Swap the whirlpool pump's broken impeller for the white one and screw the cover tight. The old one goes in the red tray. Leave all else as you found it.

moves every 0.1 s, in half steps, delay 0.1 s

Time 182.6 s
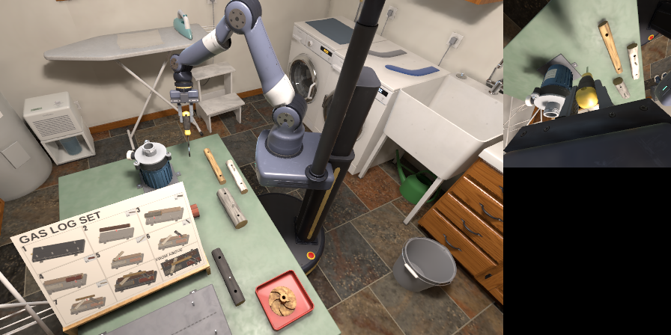C547 R438678483503592462597506523031e497572484

R467400441518464514500
R465406438520460514500
R460410432521456512500
R457418426523452511500
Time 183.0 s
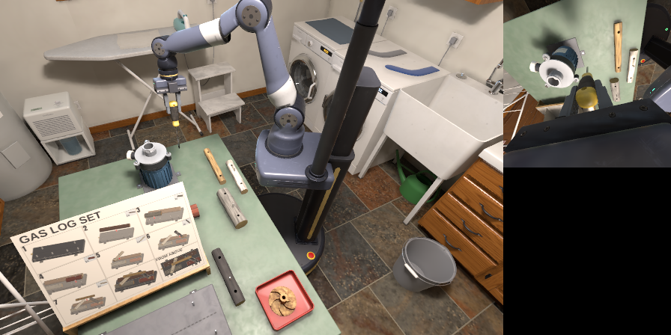C547 R431657470502597477585510551031e505566473

R457432424523450509500
R460454430521454508500
R465476440519462506500
R475496459513472505500
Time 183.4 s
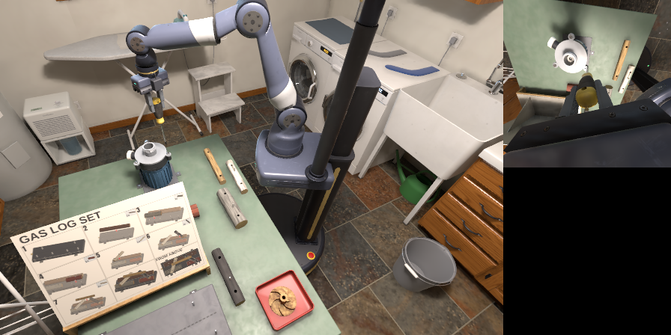C547 R421644455501600495562503579031e503567464

R485508476508482503500
R495510491
hold
R502498502498500500500
